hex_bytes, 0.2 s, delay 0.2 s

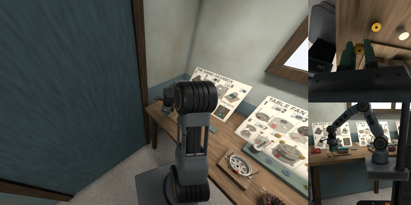R 95 574 505, 0 100 0, 49 0 87, 20. Base. Camera 650, 0 68 74, 100 0 0

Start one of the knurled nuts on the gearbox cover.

5ED79A7437EB7F03F9FF7800800800
